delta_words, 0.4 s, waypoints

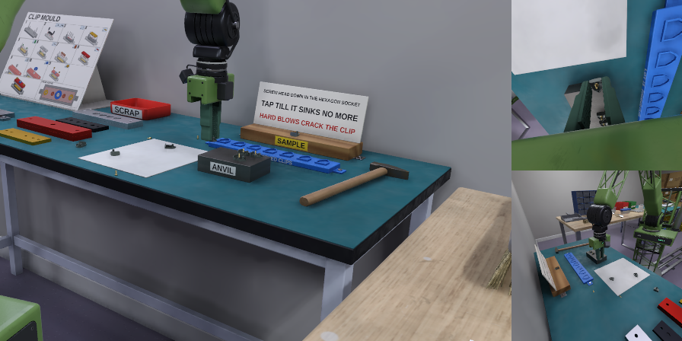R -84 290 1129, 0 100 0, 47 0 88, 19. Camera 338, 1 30 95, 100 -5 0

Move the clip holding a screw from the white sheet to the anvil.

R right 36 up 5 near 69 cw 2 close 2
